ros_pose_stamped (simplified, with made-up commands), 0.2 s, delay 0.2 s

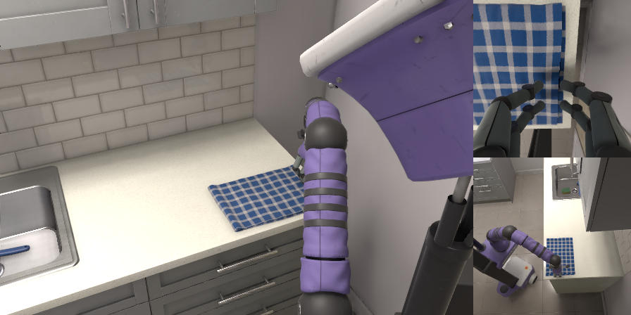R 77 -592 953, 0 0 -100, -85 -53 0, 24, tips 18 -20 147, 18 20 147, -18 20 147, -18 -20 147. Camera 168 629 1860, 10 -82 -57, -99 -12 0
pose: {position: {x: 0.0769, y: -0.5921, z: 0.9534}, orientation: {x: 0.875, y: -0.484, z: -0.001, w: 0.002}}
gripper: {position: 0.0241}
thumb: {thumb_x: 0.0185, thumb_y: -0.0202, thumb_z: 0.1467}
index: {index_x: 0.0184, index_y: 0.0199, index_z: 0.1466}
middle: {middle_x: -0.0184, middle_y: 0.0201, middle_z: 0.1466}
ring: {ring_x: -0.0184, ring_y: -0.0198, ring_z: 0.1467}

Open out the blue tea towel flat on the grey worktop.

pose: {position: {x: 0.0877, y: -0.6123, z: 0.9555}, orientation: {x: 0.875, y: -0.484, z: 0.000, w: 0.003}}
thumb: {thumb_x: 0.0184, thumb_y: -0.0204, thumb_z: 0.1471}
index: {index_x: 0.0184, index_y: 0.0201, index_z: 0.1467}
middle: {middle_x: -0.0184, middle_y: 0.0201, middle_z: 0.1467}
ring: {ring_x: -0.0184, ring_y: -0.0202, ring_z: 0.1467}
